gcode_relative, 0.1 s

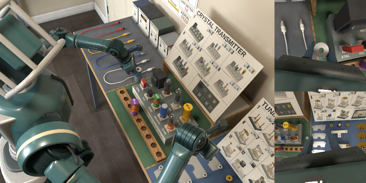R 519 -359 272, 54 12 -83, 21 -98 0, 48. L 538 215 68, 48 -18 -86, -34 -94 0, 36. Base. Camera 118 -671 1080, 27 59 -76, 91 -42 0

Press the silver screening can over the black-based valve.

T2 G91 G1 X0.8 Y-1.4 Z19.3 A0.0 B0.0 C0.0 S0.6
